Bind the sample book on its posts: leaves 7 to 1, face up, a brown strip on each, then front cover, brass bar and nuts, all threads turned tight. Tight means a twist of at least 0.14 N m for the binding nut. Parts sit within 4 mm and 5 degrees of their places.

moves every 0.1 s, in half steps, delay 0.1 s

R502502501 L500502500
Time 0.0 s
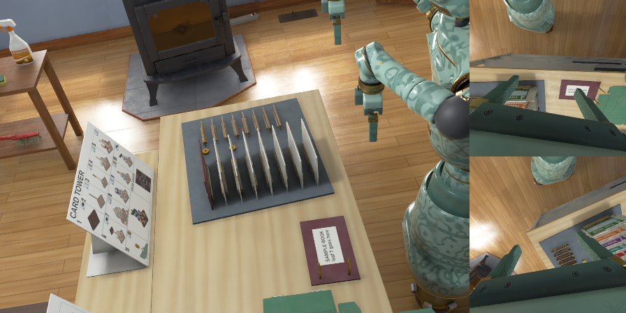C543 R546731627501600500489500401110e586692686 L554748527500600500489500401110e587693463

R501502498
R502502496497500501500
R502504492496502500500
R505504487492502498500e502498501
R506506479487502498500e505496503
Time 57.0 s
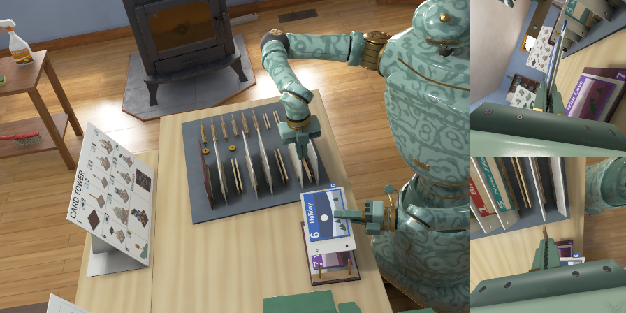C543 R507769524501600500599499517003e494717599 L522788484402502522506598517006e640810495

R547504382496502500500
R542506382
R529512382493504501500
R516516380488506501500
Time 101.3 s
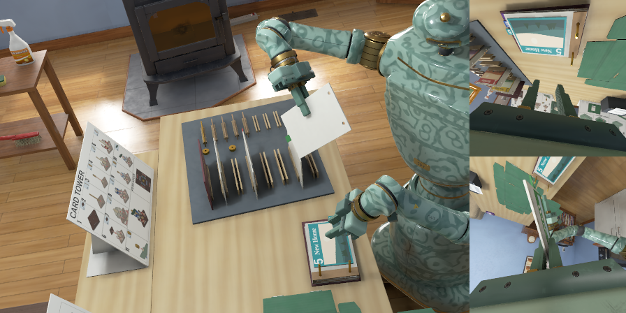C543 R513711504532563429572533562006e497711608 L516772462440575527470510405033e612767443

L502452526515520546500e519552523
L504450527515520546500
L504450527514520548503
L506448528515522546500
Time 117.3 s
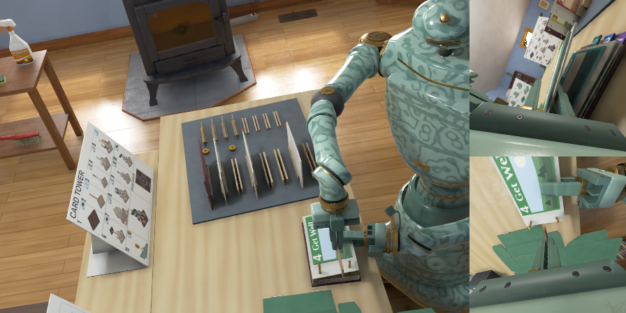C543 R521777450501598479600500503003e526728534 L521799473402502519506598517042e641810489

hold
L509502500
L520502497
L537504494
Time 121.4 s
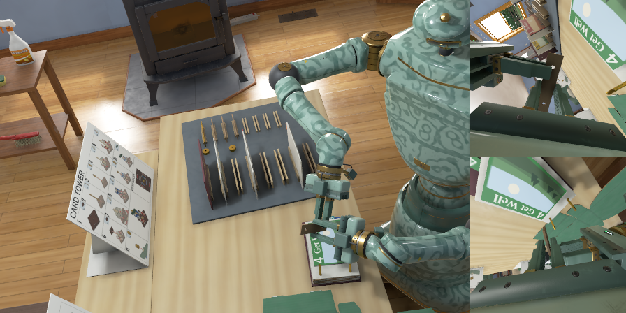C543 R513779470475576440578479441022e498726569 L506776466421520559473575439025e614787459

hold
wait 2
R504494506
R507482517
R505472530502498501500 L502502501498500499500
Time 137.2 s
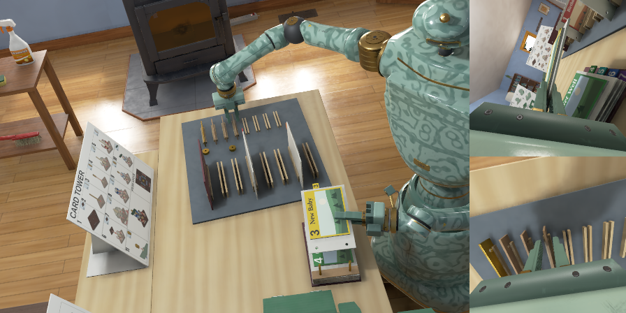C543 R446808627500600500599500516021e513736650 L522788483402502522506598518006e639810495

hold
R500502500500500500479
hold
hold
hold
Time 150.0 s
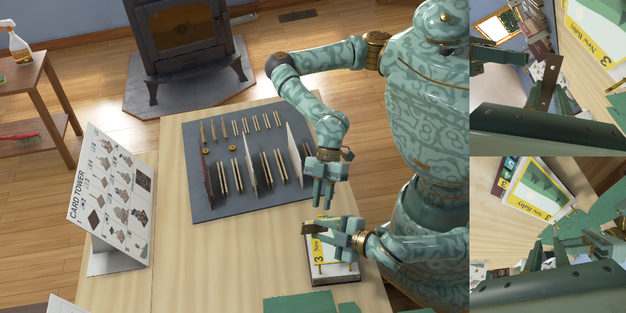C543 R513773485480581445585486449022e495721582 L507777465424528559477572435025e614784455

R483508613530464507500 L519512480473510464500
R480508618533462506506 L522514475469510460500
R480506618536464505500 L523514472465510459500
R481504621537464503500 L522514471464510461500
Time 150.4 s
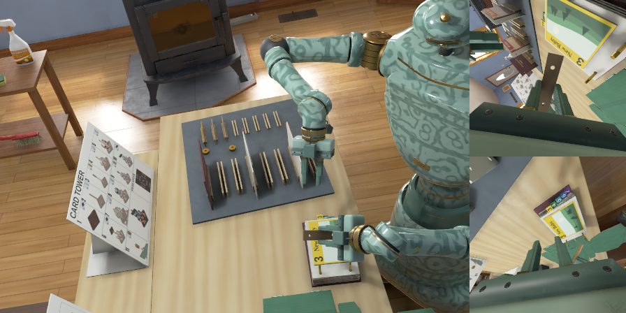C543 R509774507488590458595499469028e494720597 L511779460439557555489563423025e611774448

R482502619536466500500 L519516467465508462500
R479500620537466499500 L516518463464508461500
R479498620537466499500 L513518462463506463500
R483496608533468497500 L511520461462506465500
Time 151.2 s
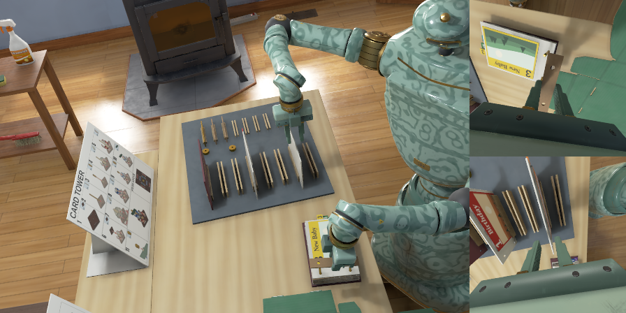C543 R502772551500600497599501514028e499718625 L517787443488598513503514401025e595748448

L506530479480502483500
R501502503 L504526488489502490500
L502518496496500495500
L500510500
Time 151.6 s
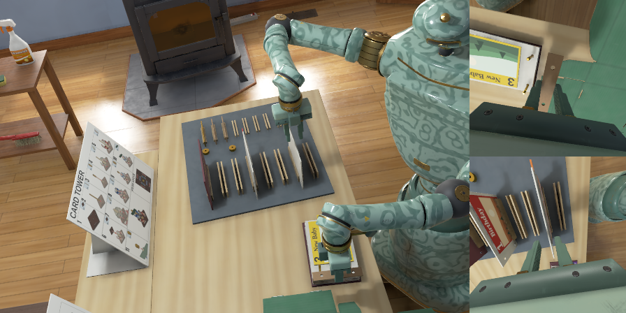C543 R502772552500600500599500515028e499718625 L518793438500600500502500400025e589745453

hold
hold
L501502503
hold
hold
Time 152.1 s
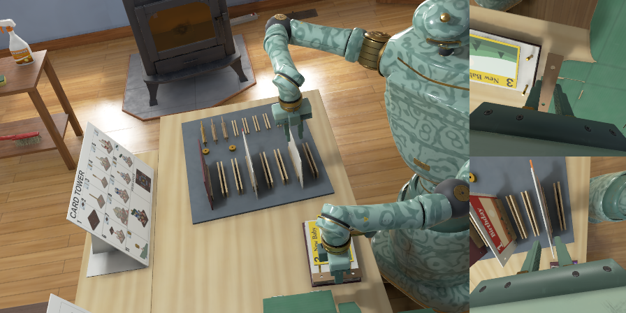C543 R502772552500600500599500515028e499718625 L518793439500600500502500400025e589746454

R502514505 L502504510
R501528512 L502506523
R501548521 L501508538
R499562529 L501508547
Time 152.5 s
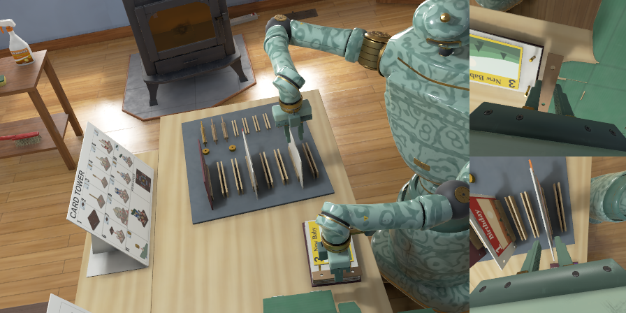C543 R501776554500600500599500515028e499721628 L518794442500600500503500400025e590748453

R499562529 L501508543
R499556524 L500506531
R500540518 L500508518
R499522511500500500472 L501510507
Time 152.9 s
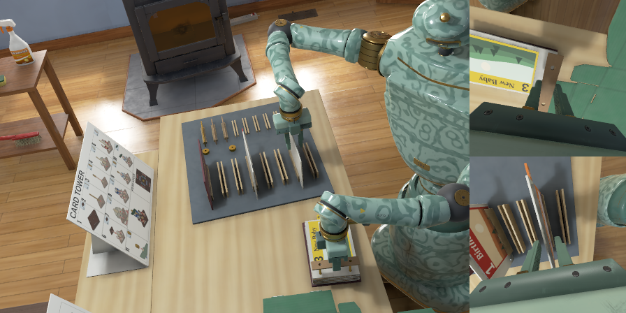C543 R501789560500600500599500515028e501727632 L518795450500600500502500400025e590750453

R500510504 L502516501
L500520500
L500520500
L502518501
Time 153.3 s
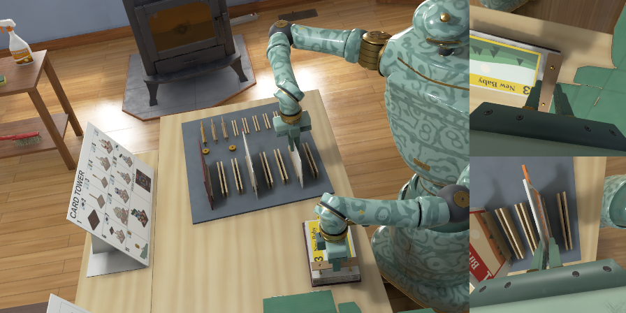C543 R501791560500600500599500515006e501728633 L518799451500600500502500400025e590752454

L502512501
hold
L500502500
hold
hold
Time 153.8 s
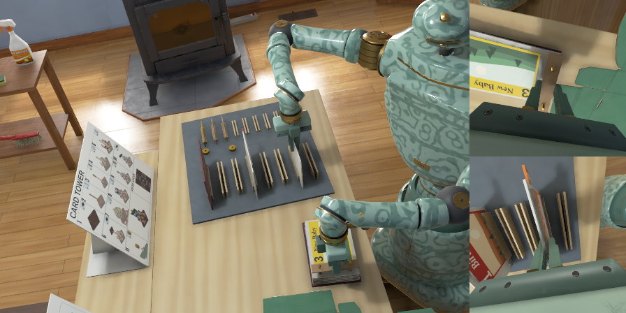C543 R501791560500600500599500515006e501728633 L518801451500600500502500400025e590753454

R502492501 L502510501
R502478501 L503518499
R503454499 L501522498
R501434498 L500520500500500500510
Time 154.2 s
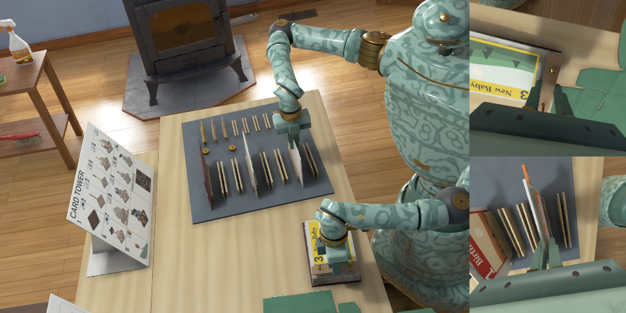C543 R501787561500600500599500515006e501727633 L518803450500600500502500400025e590754454

R500416500 L502514501500500500508
R500406500e508458497
R500406496498498499500e506454492
R502408487495496497500 L502500501
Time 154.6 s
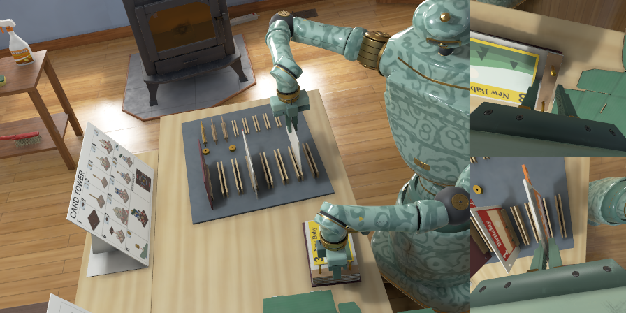C543 R501765560500600499599500516006e503718633 L518805450500600500502500400033e590755455

R504418471486490497500 L500492500
R509424451476482499500 L500478500
R515432436463476497500 L502454501
R516436425454470494500 L501436503501502503500
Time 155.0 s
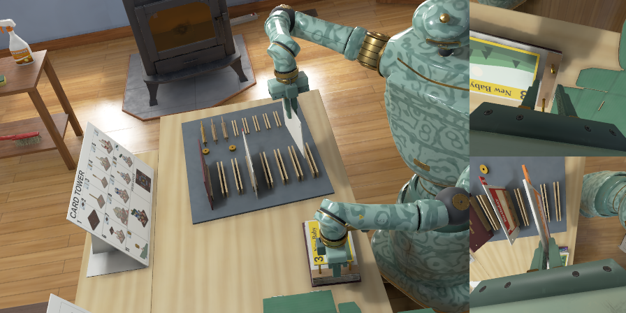C543 R502749552502599486597501526006e503713631 L518802450500600500502500400033e590754454

R518436421447468493500 L499438506502506510500
R519434420447470493500 L499450511506508519500
R519430415449470494500 L501458516511512531500
R519430413453470496500 L498462521515518541500
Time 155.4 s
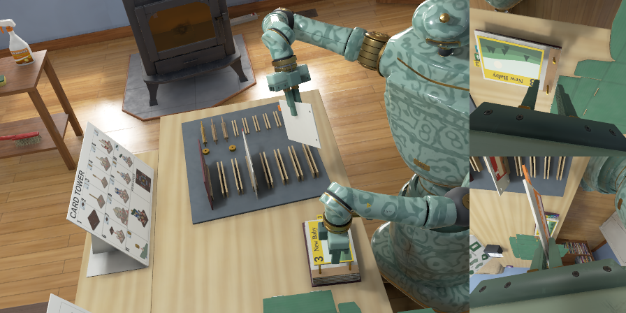C543 R506734535515586452588510546006e501715629 L518789452489599503497503400033e593750450

R521428405457472501500e484492452 L497460523515520546500e555546472
R521428405463474501500e484484435 L499458524515520546500
R521432410470478502500e485484432 L499456524516520548500
R517446423476482503500 L499456524515520546500
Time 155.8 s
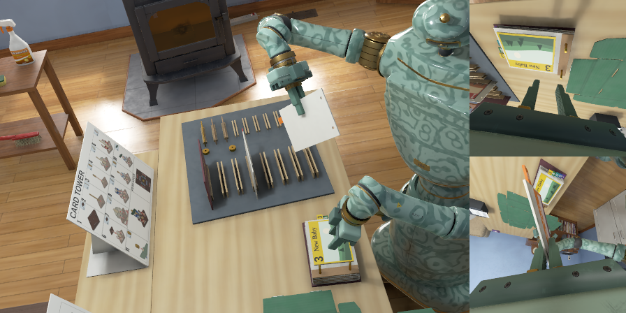C543 R511718514528569434577525559006e498713618 L517779457458589518480510403033e605759443

R511464447485488503500 L501454525515520546500
R507482470493494501500 L501454525517520547500
R505492487496498500500 L502452526517520547500
L502452526514520548500
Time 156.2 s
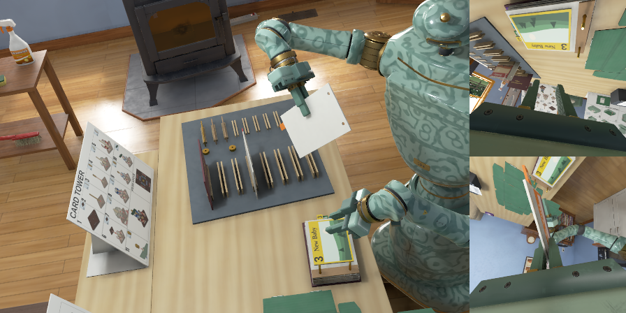C543 R513711504533563430571532562006e496711607 L517768463434566536461511408033e614769443

R499502502 L504452527514520548500
L505452525515520546503e506548532
L505450525517520547500
L507450526517522547500
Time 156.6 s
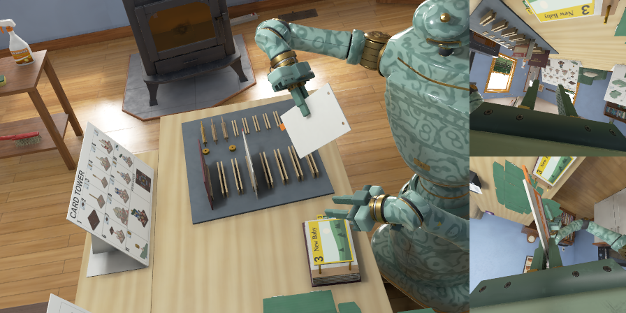C543 R513711504533563429572532562006e496711607 L518757468422535552445504416036e618780448

L510450525515522546500
L511450523517520547500
L511450523517520547500
L512450524515520546500
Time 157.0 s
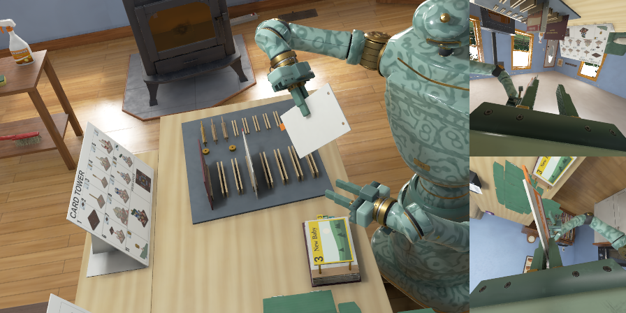C543 R513710504533563429572532562006e496711607 L520746473425501567433492426036e616787457

L515450523515520546500
L516450522515520546500
L514454521514520543500
L513460518512518538500
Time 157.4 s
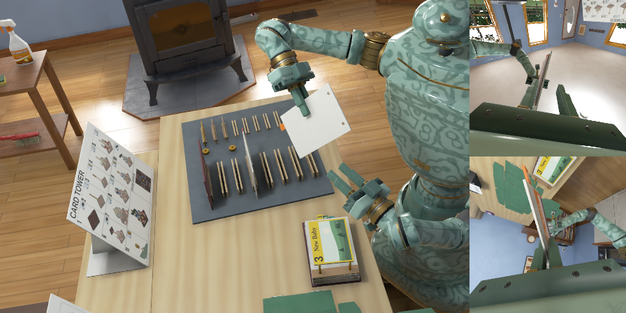C543 R513711504533563429572532562006e496711607 L523733478445466576428473436036e607789467

L510474512509512527500
L507488508506506514500
L504496505
L502500501
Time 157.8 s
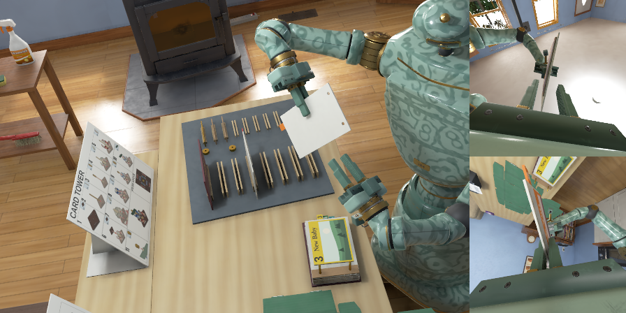C543 R513711504533563429572532562006e496711607 L525729480454456577428467438036e604789470

hold
hold
L492498512
L484494523497500501500
L473486540497502501500
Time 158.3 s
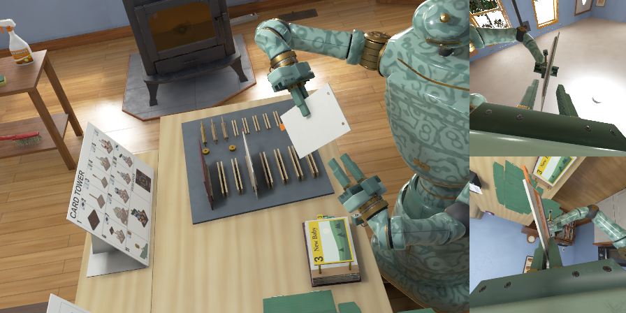C543 R513711504533563429572532562006e496711607 L524729481454456577428467438036e603789471

L465480552497502501500
L467478551
L476480544e475490528
L486486527
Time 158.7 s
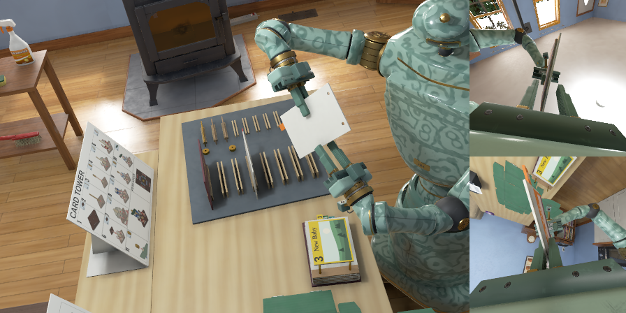C543 R513711504533563429572532562006e496711607 L517724491455457578428465440036e597786475

L495494513
hold
hold
hold
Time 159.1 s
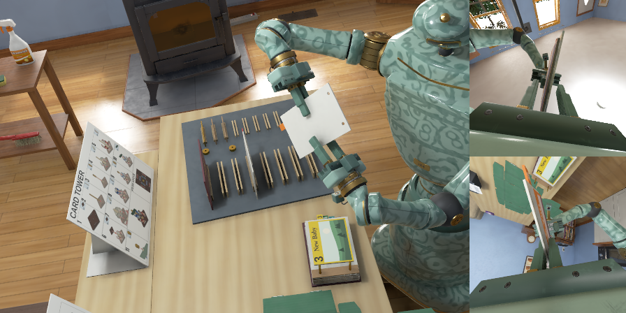C543 R513711504533563429572532562006e496711607 L515722495455457578428465440036e595785478

L500500500500500500464
hold
hold
L502502501
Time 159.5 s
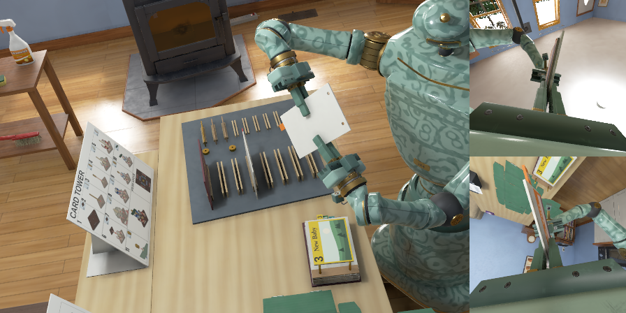C543 R513711504532563429572533562006e496711607 L515722495455457578428466440006e594785478

hold
hold
R502502501500500500518
hold
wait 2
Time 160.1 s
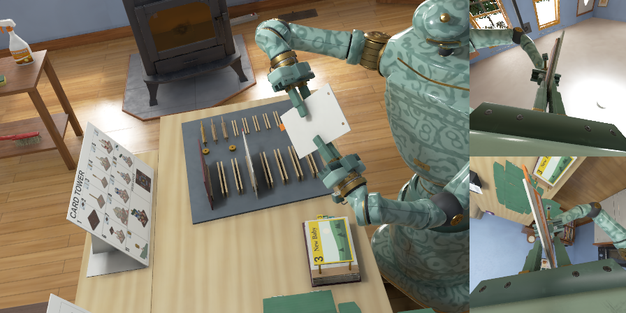C543 R513711504532563429572533562024e496711607 L515722495455457578428465440006e595785478

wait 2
R499496506
R494486517
R486474531
R480466548502500501500
R470480559506504501500 L502504501504500497500
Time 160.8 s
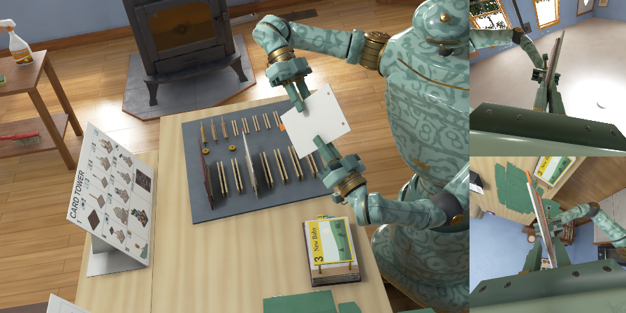C543 R510706509532563429572533562024e497710611 L515722495455457578428465440006e595785478

R460510561512508499500 L504510497508500493500
R450538567518512500500e509508547 L505520496516500486500
R442556574521514502500e513508554 L506530492524502479500
R439564581524516501500e512516551 L510538489530502473500
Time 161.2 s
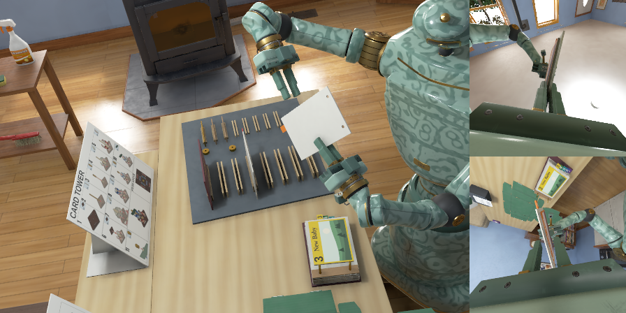C543 R500710523527570434576527559024e499712621 L515725494451454574426478437006e598790480

R437566584524516501500 L511544488535502466500
R435568584524516501500 L509548487538502465500
R435568584526518502500 L509548487538502465500
R437568584526518502500 L509548487536504465500
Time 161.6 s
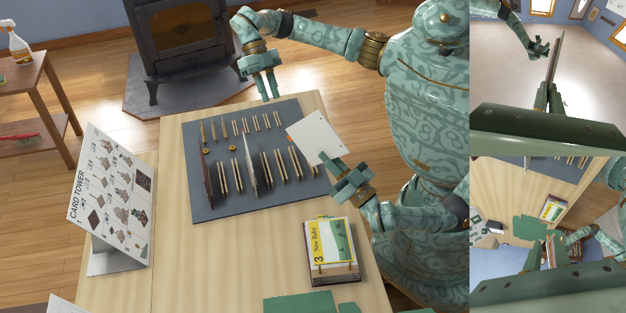C543 R488722539520580443582519554024e501716629 L517734491441450563424510436006e606797484

R438566583526516502500 L509548487536504465500
R435568584526518502500 L509552487537502463500
R435568584526518502500 L510552489536500465500e549524514
R437566584528518503500 L510550489536500465500e548520511
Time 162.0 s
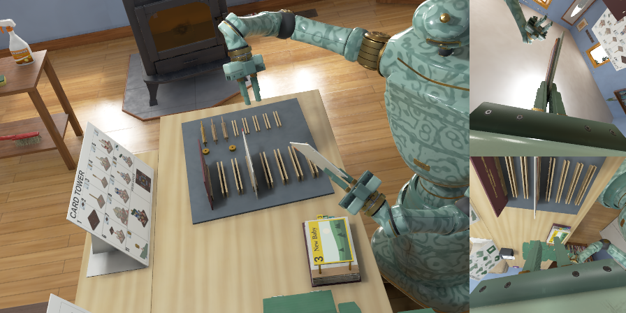C543 R471739560511590458589509544024e504721637 L519746488426453548433552448006e620805488

R438566583528518503500 L508552488535500462500e548516502
R436564582528518503500 L510554489535500462500
R435564584528520503500 L510554489537500463500
R438564583527520505497 L511552492534498464500
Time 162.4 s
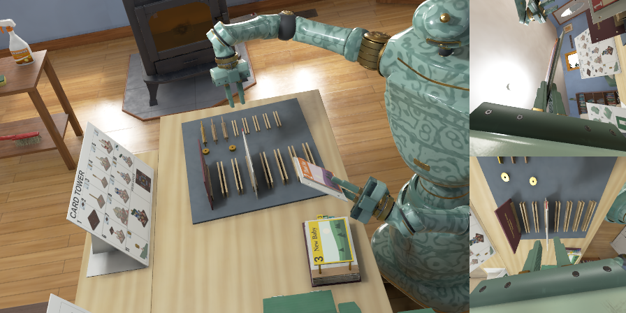C543 R458751576506596474594503534024e504723638 L521756485415463538450579463006e629807488

R439566585529518506500 L511554492535498462500e539506498
R443566585525516504500 L511554492537498463500
R450570585521514504500 L511556492537498463500
R463570582516510504500 L512560495536498465500
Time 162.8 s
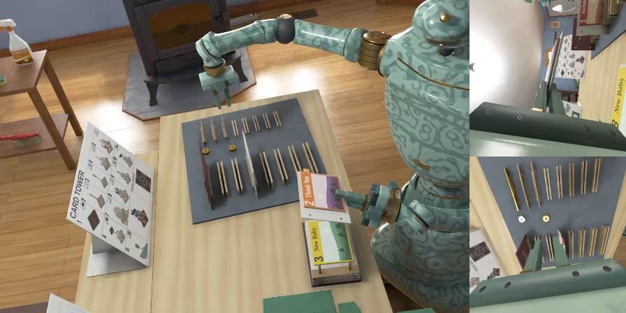C543 R444767597502600494598499520021e504727638 L524769483405483527480598490006e639809488

R475566575509506505500 L512560495532498467500e515506523
R485564569 L509560496527498473500
R489562566 L506554496519498480500
R491560563502500501500 L505544498511498488500
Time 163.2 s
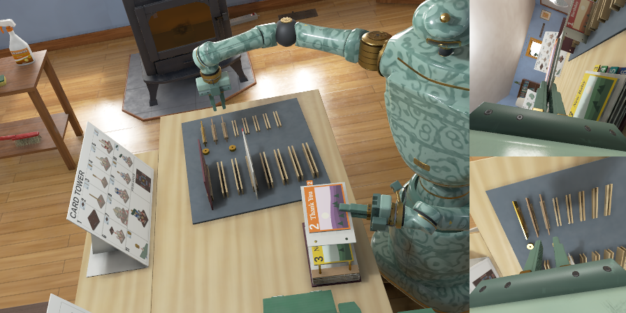C543 R439780612501600499599500516021e505731641 L526781482403498524501599511006e642810491

R492554556 L503530499505500496500
R494542546 L500516500
R496526529 L500506500500500500500
R499514515
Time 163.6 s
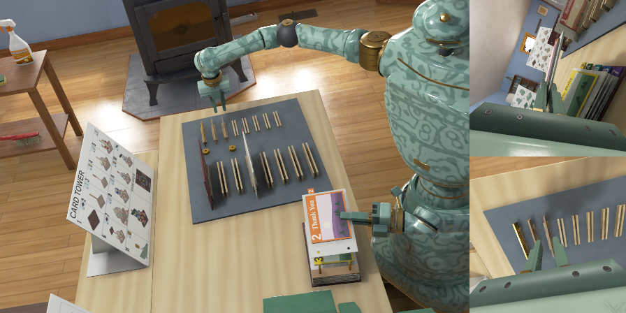C543 R437792624501600500599499516021e507734643 L526788482403503523506598516006e644810492

hold
hold
hold
hold
R500512500 L502502501
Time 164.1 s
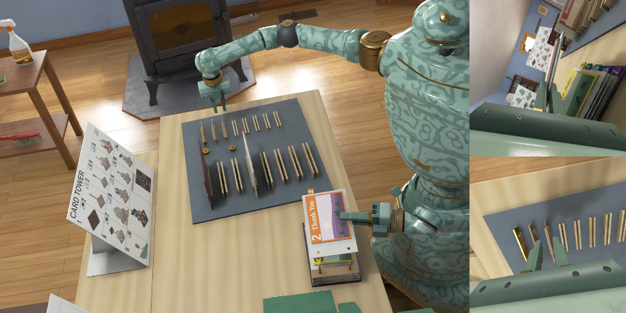C543 R436793626500600500599500516021e507734643 L526788482403503523507598516006e644810492

R501526498
R501546498
R498558499e496508491
R498554499e494506490
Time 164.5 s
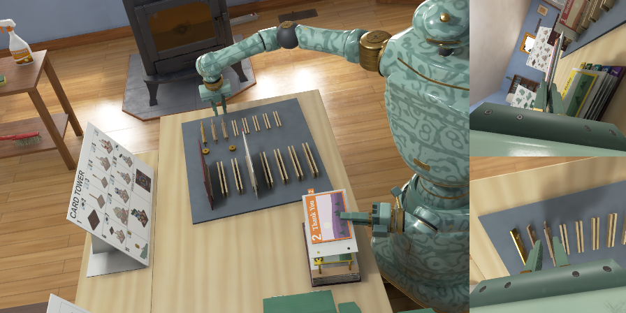C543 R436801625500600500599500516021e506736642 L526788482403503523507598516006e644810492

R500540500e496508494
R502524501e499504497
R502512501
hold
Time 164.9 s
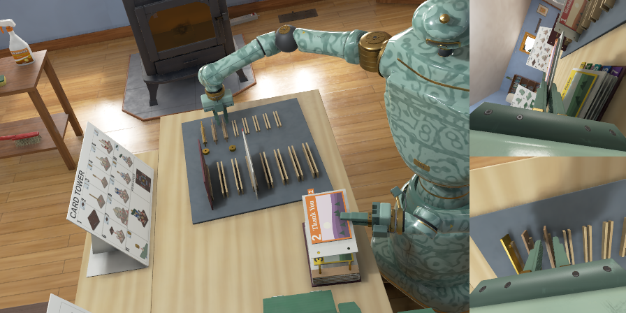C543 R436808626500600500599500516021e505737640 L526788482403503523507598516006e644811492

hold
R500502500500500500479
hold
hold
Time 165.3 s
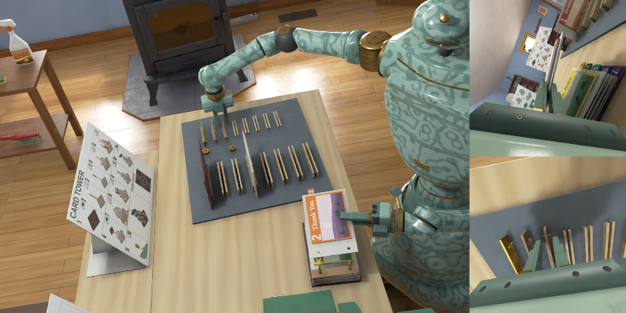C543 R436809625500600500599500516007e505737640 L526788482403503523507598516006e644811492

hold
hold
hold
R500488500
R500470500
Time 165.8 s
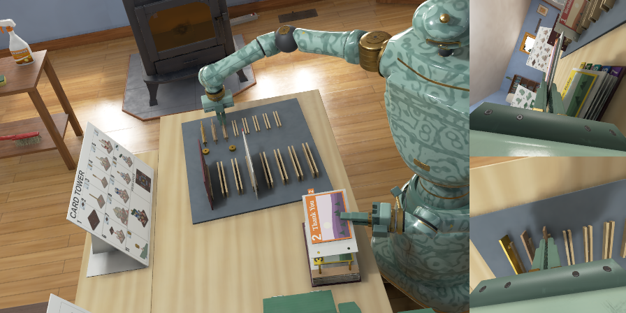C543 R436809625500600500599500516003e505737640 L526788482403503523507598516006e644811492

R501444498
R503420495
R506406480500502500500
R508400462
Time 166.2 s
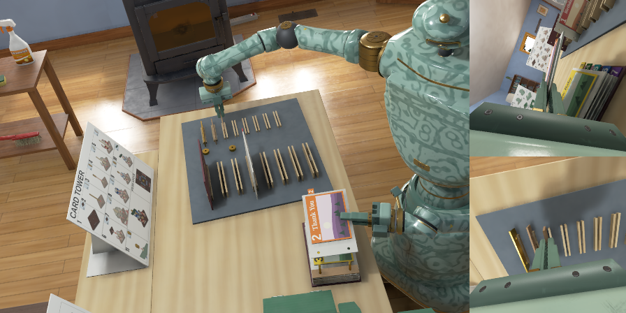C543 R436796625500600500599500516003e507734643 L526788482403503523507598516006e644811492

R512400437
R519410413500500500500
R533432400502500501500
R546460396501502503500
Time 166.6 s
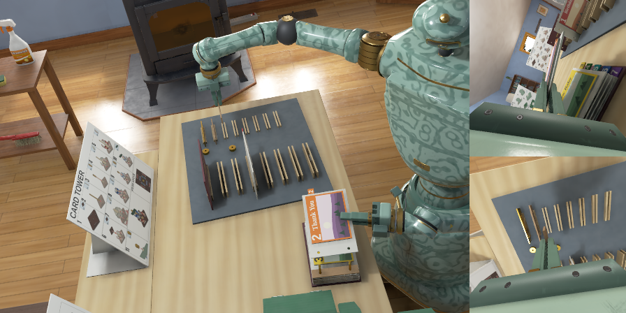C543 R439775612499600500599501515003e506729641 L526788482403503523507598516006e644811492

R561482394501502503500e496484494
R571496395501502503500
R577502398502502505500
R580506400502502505500
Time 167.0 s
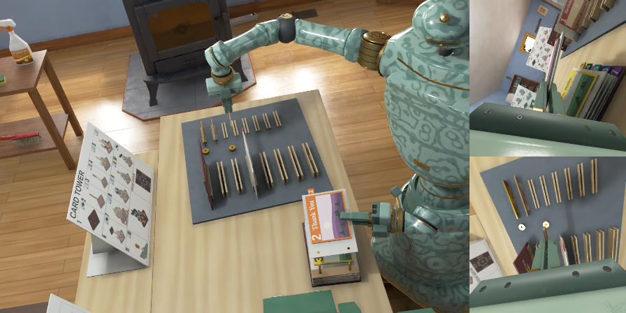C543 R451768589496600502599504514003e505726639 L526788482403503523507598516006e644810492

R580506400501502503500
R580504400501502503500
R580504400501502503500
R580504400501502503500e476470436
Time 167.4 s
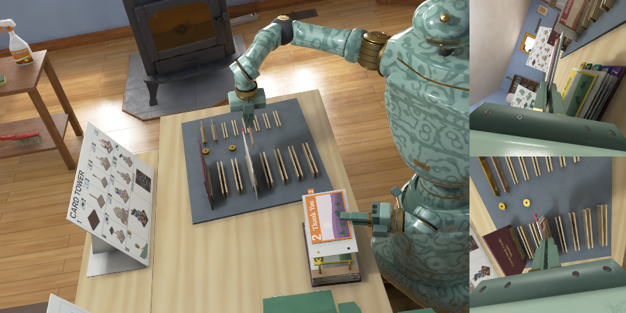C543 R469769567491600504599508512003e501724632 L526788482403503523507598516006e644810492

R580504400
R579502399500502500500
R580504397
R580504397498500499500
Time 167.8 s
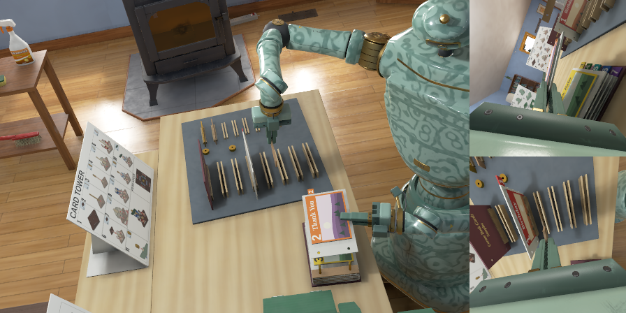C543 R486769546489599506599510511003e496717615 L526788482403503523507598516006e644811492

R578504396
R578504396497498496500
R578504396496498495500
R576504395496498495500
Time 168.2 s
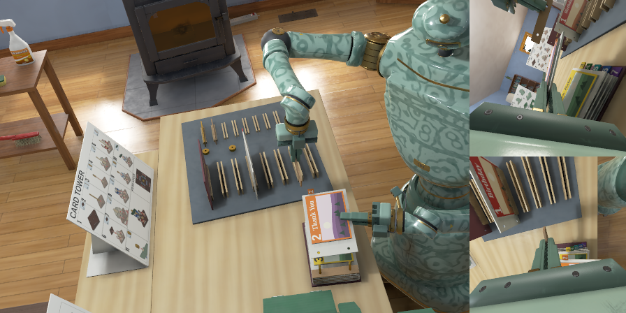C543 R505769520490599505599509511003e497711586 L526788482403503523507598516006e644811492

R568506393494498495500
R559508389492498494500
R538514385490502493500
R522518381486504493500
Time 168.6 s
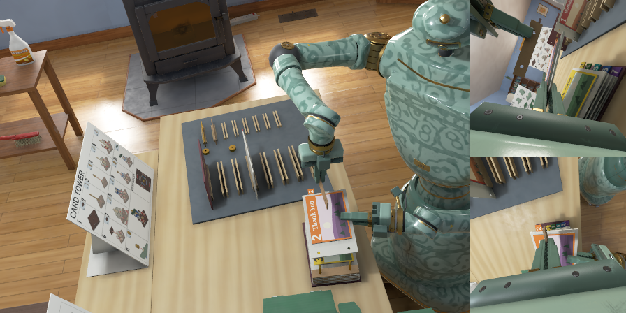C543 R517770500494600502599506512003e501712569 L526788482403503523507598516006e644811492

R510522379482504495500
R502524377479506496500
R500524381479508496500
R502524386481508497500
